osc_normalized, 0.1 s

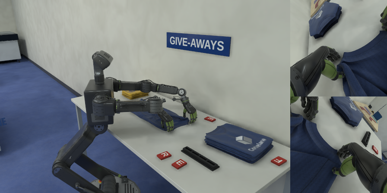R 474 7 16, -3 4 -100, 75 -66 -5, 46, tips 15 16 124, 21 77 125, 4 77 125, -13 78 122, -28 80 109. L 656 109 17, -6 7 -100, -53 84 9, 50, tips 15 -14 124, 21 -79 125, 4 -79 125, -13 -80 121, -27 -82 109. Base. Camera 209 -1542 828, 7 94 -34, 100 -8 -3

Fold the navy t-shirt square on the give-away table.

[0.000, 0.000, 0.000, 0.000, 0.000, 0.000, 0.04, 0.000, 0.000, 0.000, 0.000, 0.000, 0.000, 0.000, 0.000, 0.000, 0.000, 0.000, 0.000, 0.000, 0.000, 0.000, 0.000, 0.000, -0.006, 0.000, 0.000, 0.000, -0.05, 0.000, 0.000, 0.000, 0.000, 0.000, 0.000, 0.000, 0.000, 0.000, 0.000, 0.000, 0.000, 0.000, 0.000, 0.000, 0.000, 0.000, 0.000]
